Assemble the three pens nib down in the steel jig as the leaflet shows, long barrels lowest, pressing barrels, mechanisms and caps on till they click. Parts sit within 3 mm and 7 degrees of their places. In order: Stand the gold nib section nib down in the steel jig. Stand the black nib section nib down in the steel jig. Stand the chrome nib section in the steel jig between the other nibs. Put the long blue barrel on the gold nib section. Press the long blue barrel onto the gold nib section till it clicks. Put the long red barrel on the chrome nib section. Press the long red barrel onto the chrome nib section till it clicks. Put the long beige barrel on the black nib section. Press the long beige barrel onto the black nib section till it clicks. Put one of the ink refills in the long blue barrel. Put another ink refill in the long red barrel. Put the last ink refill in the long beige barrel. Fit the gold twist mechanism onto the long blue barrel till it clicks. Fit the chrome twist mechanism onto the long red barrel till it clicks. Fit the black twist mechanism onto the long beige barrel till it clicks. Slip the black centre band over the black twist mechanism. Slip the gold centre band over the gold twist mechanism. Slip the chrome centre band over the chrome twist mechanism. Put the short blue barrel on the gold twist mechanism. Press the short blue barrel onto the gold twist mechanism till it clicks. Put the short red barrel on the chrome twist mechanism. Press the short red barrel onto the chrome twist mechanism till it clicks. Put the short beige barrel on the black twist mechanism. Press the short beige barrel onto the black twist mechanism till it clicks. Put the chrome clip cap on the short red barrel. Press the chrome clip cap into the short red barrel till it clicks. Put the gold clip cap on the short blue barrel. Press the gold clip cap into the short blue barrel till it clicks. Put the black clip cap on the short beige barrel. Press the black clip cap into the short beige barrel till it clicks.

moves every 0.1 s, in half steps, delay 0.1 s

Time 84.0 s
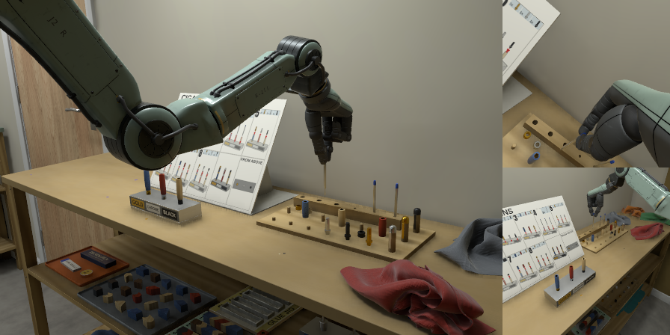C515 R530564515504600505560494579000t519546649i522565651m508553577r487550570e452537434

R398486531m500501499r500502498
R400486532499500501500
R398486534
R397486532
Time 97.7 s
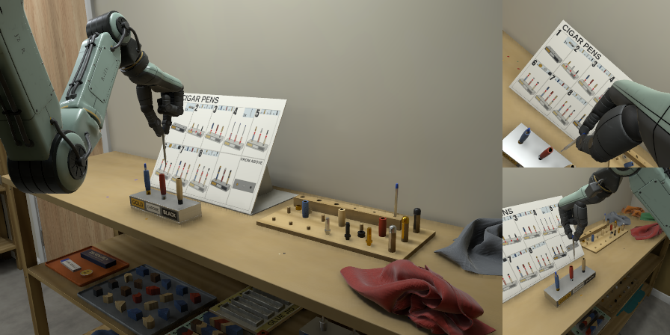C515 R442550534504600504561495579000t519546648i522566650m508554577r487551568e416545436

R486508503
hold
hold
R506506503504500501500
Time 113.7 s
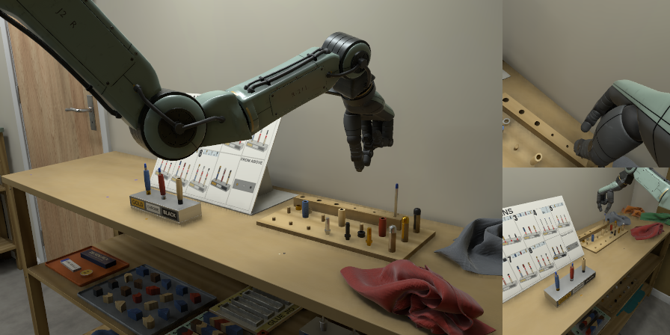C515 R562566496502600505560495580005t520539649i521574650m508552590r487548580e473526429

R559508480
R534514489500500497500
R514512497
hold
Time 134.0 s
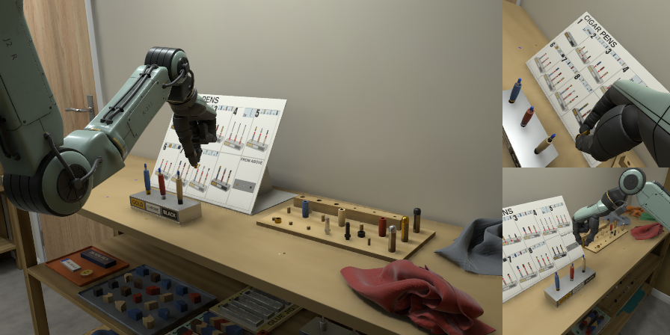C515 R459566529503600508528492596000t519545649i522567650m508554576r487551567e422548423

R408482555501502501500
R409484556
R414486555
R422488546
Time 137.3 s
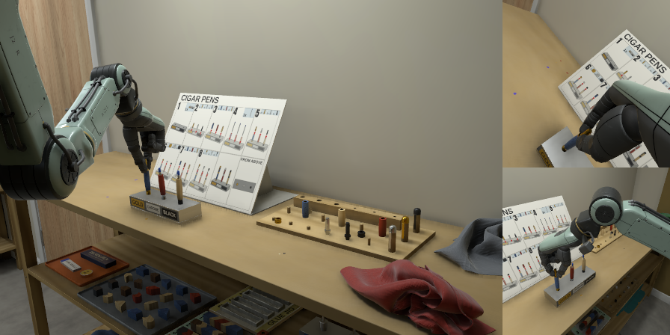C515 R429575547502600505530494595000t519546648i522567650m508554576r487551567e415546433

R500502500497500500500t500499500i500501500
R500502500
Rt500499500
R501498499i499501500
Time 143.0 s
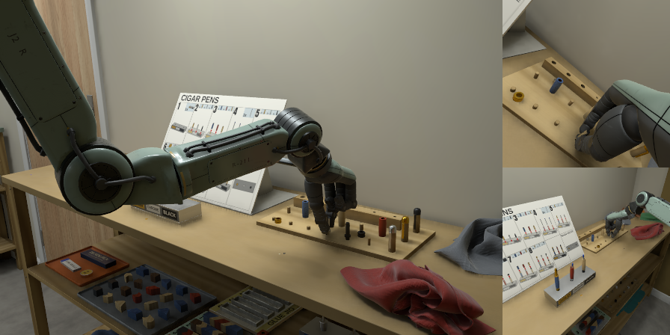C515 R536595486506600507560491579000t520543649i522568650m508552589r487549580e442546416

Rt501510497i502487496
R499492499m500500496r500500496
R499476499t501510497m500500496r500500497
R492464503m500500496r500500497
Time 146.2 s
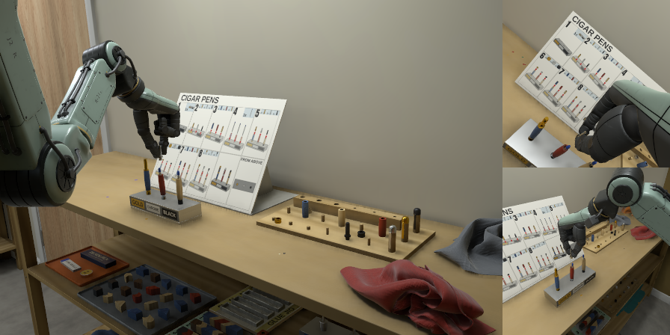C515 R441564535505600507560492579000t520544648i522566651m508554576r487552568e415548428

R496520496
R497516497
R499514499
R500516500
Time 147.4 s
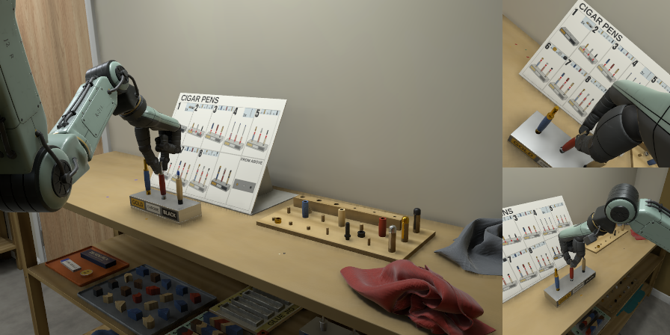C515 R441574536504600507560492579000t520544648i522566651m508554576r487552568e415548424

R500512500
R499516499
R500518500
R500520497
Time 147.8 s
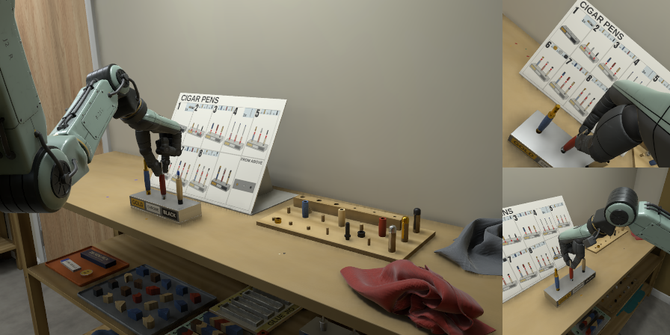C515 R441575536504600508560491579000t521545648i522566651m508554576r487552568e415548424

R500522497
hold
hold
R501510499t501507498i502491497
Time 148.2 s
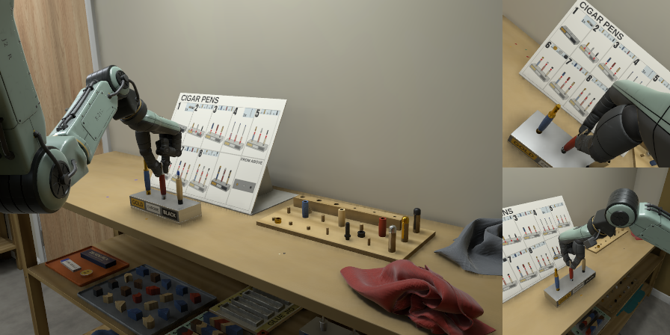C515 R441575536504600508560491579000t521545648i522566651m508554576r487552568e415549424

R501502499t500502499i500497499
R500502500t500499500i500501500
hold
Ri500501500
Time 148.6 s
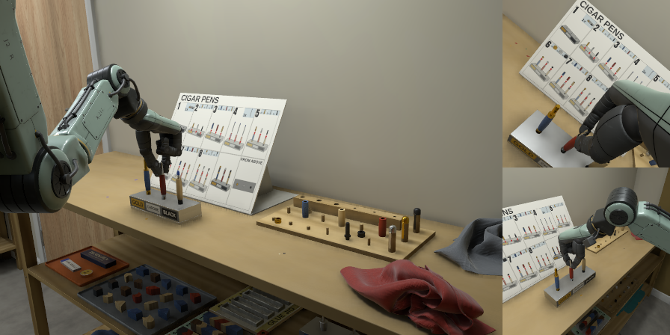C515 R441575536504600507560492579000t520543648i522568651m508554576r487552568e415549424

R500500500t500499500i500501500
R500486500t500497500i499503500
R501468499t500492500i499509499m500499503r500498503
R507454496i499507499m500497505r500497507
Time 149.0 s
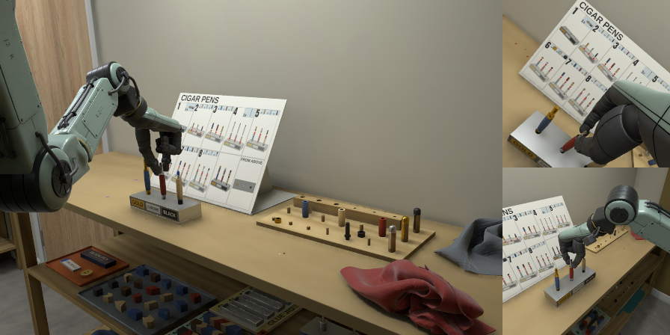C515 R441572536504600507561492579003t520540648i521571651m508554577r487552568e415548425

R517454486t499496500m500499509r500497508
R543474466t499500500i500501500m500501506r500499507
R571498446500498500500m500500504r500499505
R582512438i500499500m500500503
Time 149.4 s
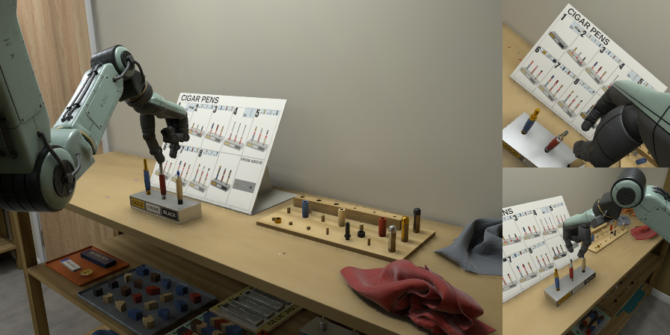C515 R450566529504600508560492580008t520536648i521576650m508553585r487549578e417549422

R586514437500498500500r500500502
R588514441499498499500m500500503
R588514444499498499500m499500503
R589516445
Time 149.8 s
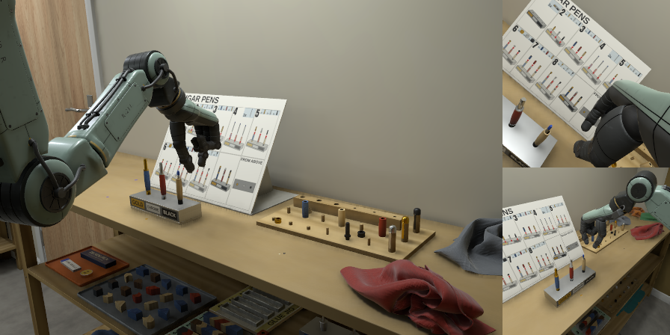C515 R472569514504600507558492581007t519537648i521575650m508552589r487549580e419550414

R592516448499498499500
R592514451
R592512451
R593514452500498497500
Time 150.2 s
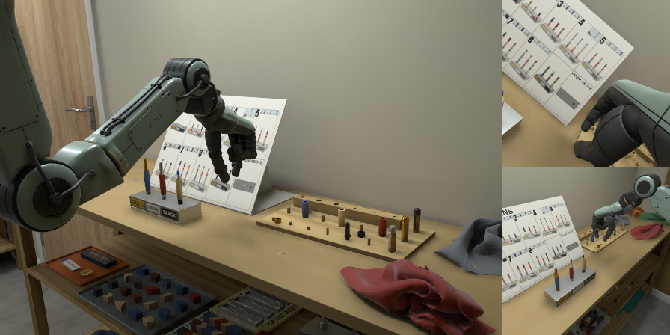C515 R493573502504600507557492582007t519537648i521575650m508552589r487549580e422550413

R593514452
R595514454
R595514456500498500500
R595514456
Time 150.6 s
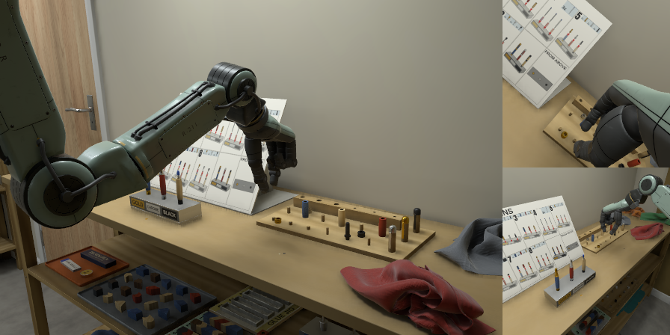C515 R511575494504600508555492583007t519537648i521575650m508552589r487549580e431549414

R595514456499498499500
R595514456
R595512456
R589512459500498497500
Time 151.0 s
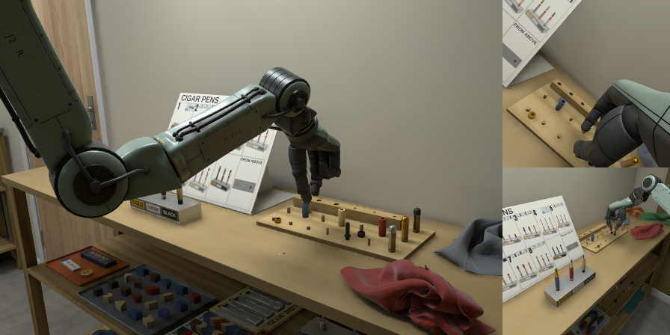C515 R533579484503600507554492584007t519537648i521575650m508552589r487549580e443545416

R579514463
R555518473
R530518485
R511512494
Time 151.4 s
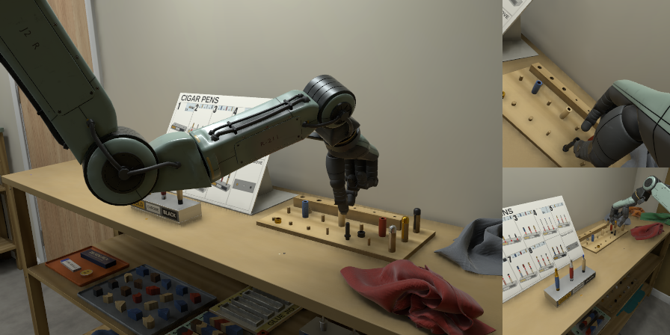C515 R546583477504600507554492584007t519537648i521575650m508552589r487549580e452542416

hold
hold
hold
R496512501
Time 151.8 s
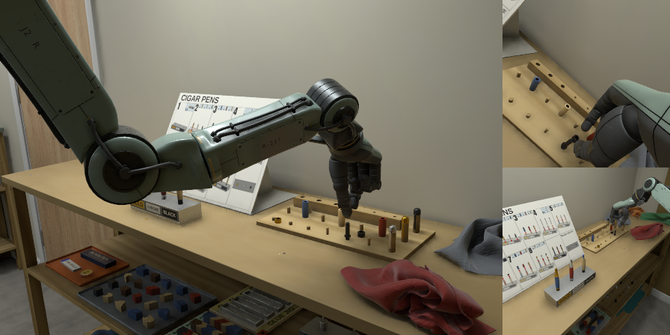C515 R546583478504600507554491584007t519537648i521575650m508552589r487549580e452542416

R494522503
R493528504
R494530503
R497532500
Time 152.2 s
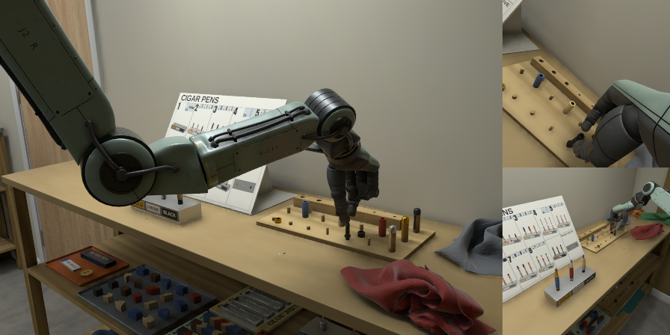C515 R545589478504600507554492584007t519537648i521575650m508552589r487549580e450543416

R500530500
R500526500
R500522500
R499512499
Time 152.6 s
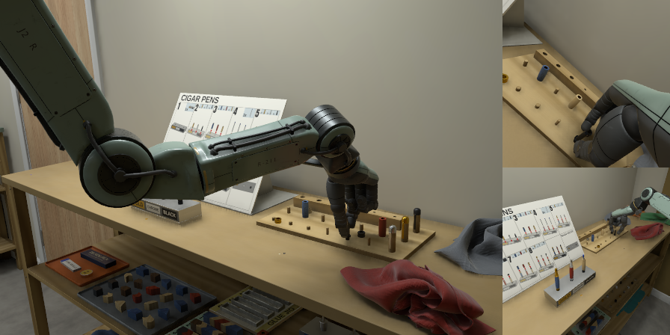C515 R545595478504600507554492584007t519537648i521575650m508552589r487549580e450543415

hold
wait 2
Ri500499500
R501500501t500504500i500496500
hold
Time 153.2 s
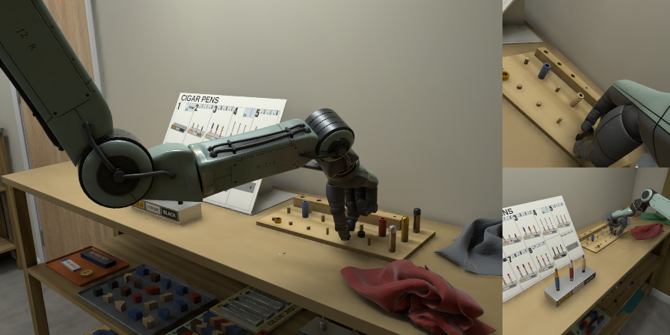C515 R545595478505600507554491584005t520539648i521573650m507552590r487549580e450543415

Ri500496500
Rt500503500i501496500
Rt500503500i501496500
Rt500503500i501496500
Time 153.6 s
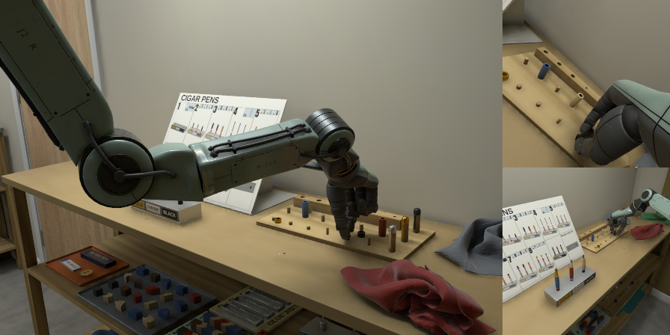C515 R545595478505600507554491584000t520542648i522569650m507552590r487549580e450543415

Rt500503500i500496500
Rt500499500i499500500
R500500500500498500500t500503499i500496498m500500499r500500499
Rt501508498i502492497m501500497r500500497
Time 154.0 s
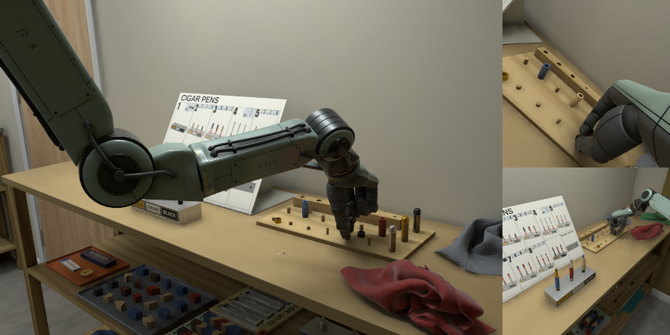C515 R545595478505600507553491584000t520543648i522568650m507552589r487549579e450543415

Rt501511497i502489496m501500496r500500496
R499496499m500500496
R499482499m500500496r500500497
R497468500m500500496r500500497
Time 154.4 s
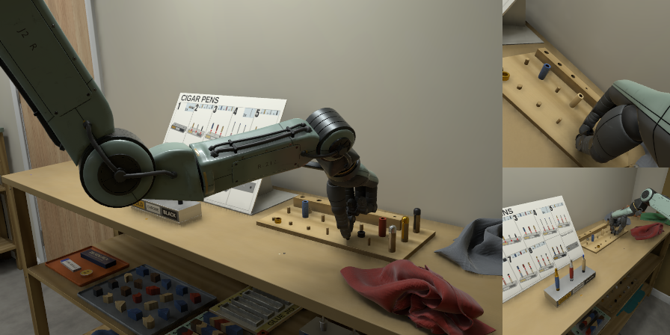C515 R545594478505600507553491584000t519544648i522566650m508552584r487549575e450543415

R482458510m500500496r500500497
R460458520m500500496r500501497
R433464532m500500496r500501497
R414468544
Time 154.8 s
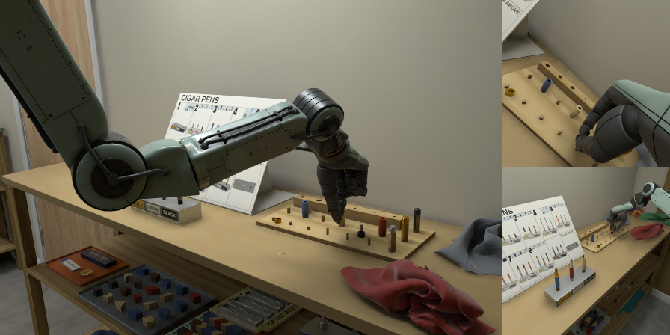C515 R534584484505600507553491584000t519544648i522566650m508552579r487550571e444545415

R405472549t502510497m500501497r500501497
R405474549
R407474548
R407472548m500501499r500501499
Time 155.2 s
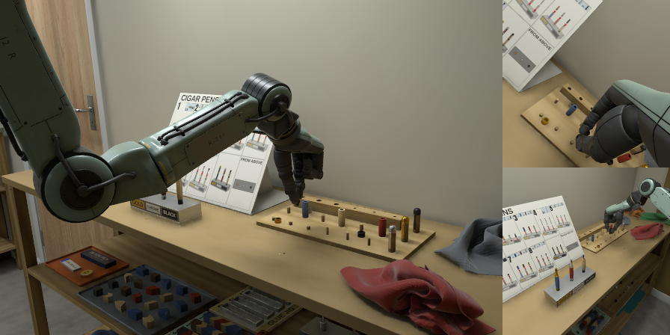C515 R515578493505600507553491584000t519544648i522566650m508553577r487551568e432548415

R405472549
R404474548
R405474546
R407472548
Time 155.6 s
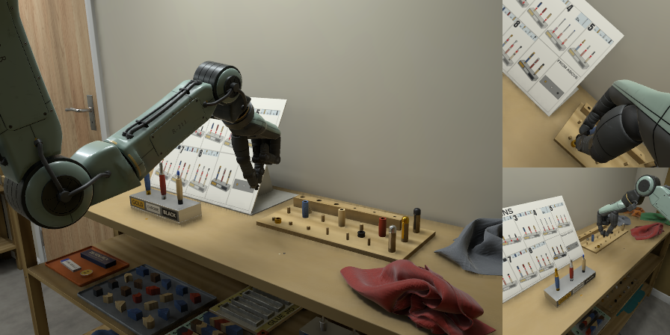C515 R494572504505600507553491584000t519544648i522566650m508554576r487551568e424550414

R407472548
R407472548
R405474546
R407474548
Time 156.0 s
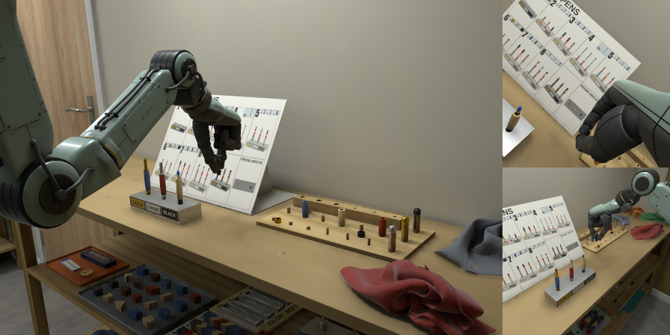C515 R473566514505600507553491584000t519544648i522566650m508554576r487551568e420550415

R411474546
R419478541
R441492531t503510497
R465506518
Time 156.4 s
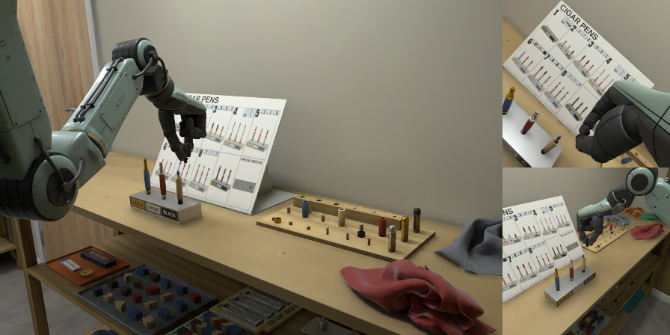C515 R455562524505600507553491584000t520544648i522566650m508554576r487551568e418549420

R484508507
hold
hold
hold
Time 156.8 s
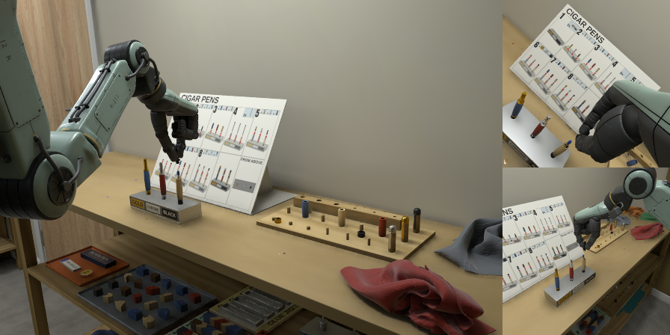C515 R453563524505600507553491584000t520544648i522566650m508554576r487551568e418549420

R501508504497500503500
R500518508493500504500
R500518508
R500514506499500501500
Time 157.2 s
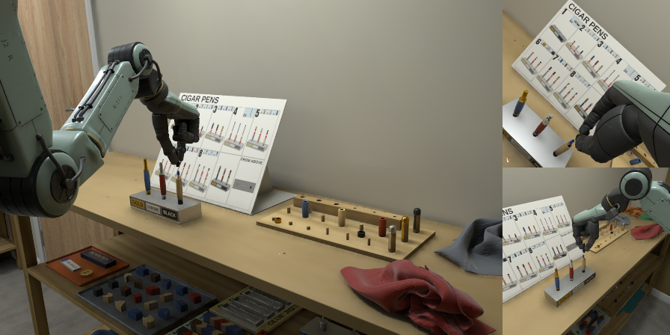C515 R453566525503600504553495585000t520544648i522566650m508554576r487551568e418549421

R500514500
R500516497
R500518497
R500520497
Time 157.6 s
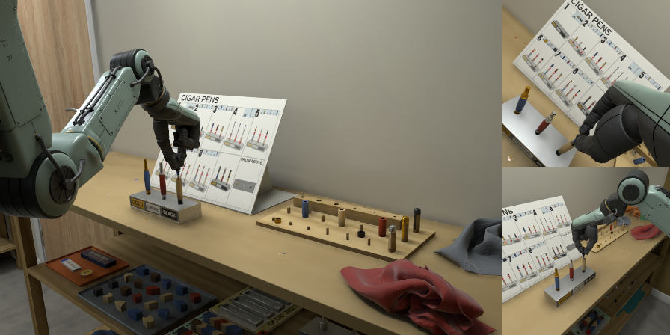C515 R453570525502600504553496585000t520544648i522566650m508554576r487551568e418549420

R500518497
R500516497
R499514499
R500514500
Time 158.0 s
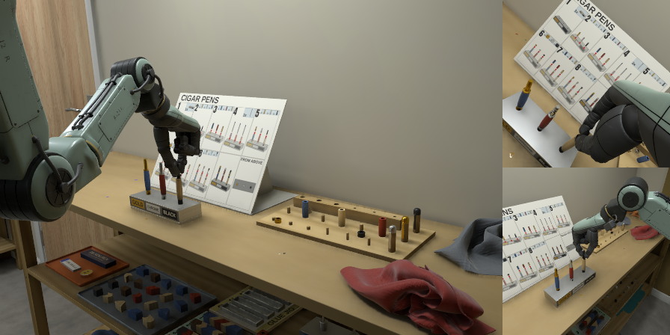C515 R453573525502600504553496585000t520544648i522566650m508554576r487551568e417550418

R500514500
R499514499
R499518499
R499520499
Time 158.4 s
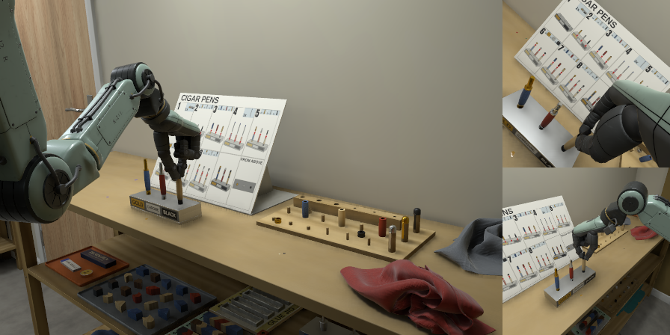C515 R453575525502600505553495585000t520545648i522566650m508554576r487551568e417550417

R499520499497500500500
hold
hold
R500510500t501505499i500495499
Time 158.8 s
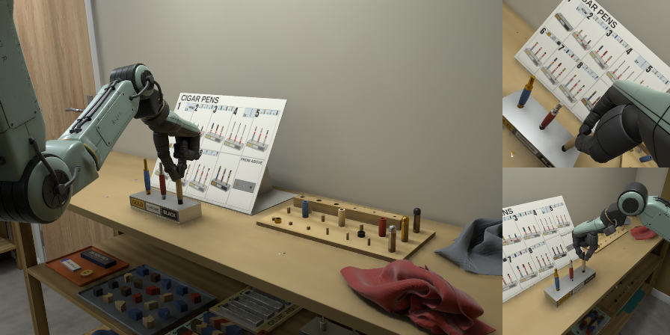C515 R453575525503600505553495585000t520545648i522567650m508554576r487551568e417550417

R501502499t500499500i500499500
R500502500i500501500
hold
R500502500t501500500i500501500
